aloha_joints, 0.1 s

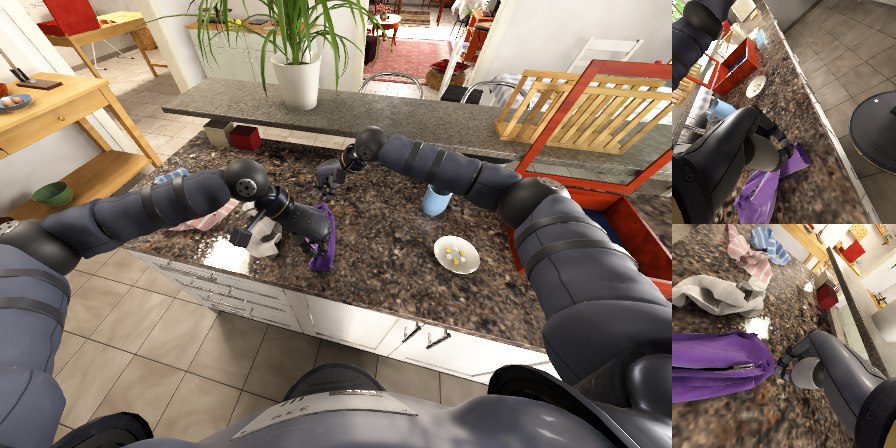R joints 74 29 -78 86 73 -55 4, 603 -34 79, 0 1 -100, 62 79 1, 0, tips 9 46 124, 21 45 122, 6 44 68, -10 41 60, -22 40 55. L joints 74 37 -81 113 97 -62 -32, 400 16 95, 0 -1 -100, 21 98 -1, 0, tips 16 -41 123, 17 -54 124, 6 -45 63, -10 -43 56, -22 -42 51. Torso joints 751. Base. Head -6 52. Camera 125 -8 546, 62 -6 -78, -10 -100 0
[1.290, 0.650, -1.405, 1.973, 1.696, -1.078, -0.561, 0.00, 0.016, -0.041, 0.123, 0.017, -0.054, 0.124, 0.006, -0.045, 0.063, -0.010, -0.043, 0.056, -0.022, -0.042, 0.051, 1.289, 0.514, -1.364, 1.509, 1.281, -0.964, 0.071, 0.00, 0.009, 0.046, 0.124, 0.021, 0.045, 0.122, 0.006, 0.044, 0.068, -0.010, 0.041, 0.060, -0.022, 0.040, 0.055, 0.751, 0.000, 0.000, 0.000, -0.099, 0.902]

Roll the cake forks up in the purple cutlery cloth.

[1.291, 0.641, -1.406, 1.975, 1.690, -1.075, -0.548, 0.00, 0.019, -0.063, 0.112, 0.022, -0.031, 0.113, 0.006, -0.045, 0.063, -0.010, -0.043, 0.056, -0.022, -0.042, 0.051, 1.288, 0.522, -1.362, 1.515, 1.284, -0.967, 0.069, 0.00, 0.011, 0.044, 0.125, 0.022, 0.048, 0.123, 0.006, 0.044, 0.069, -0.010, 0.041, 0.060, -0.021, 0.040, 0.055, 0.751, 0.000, 0.000, 0.000, -0.099, 0.902]
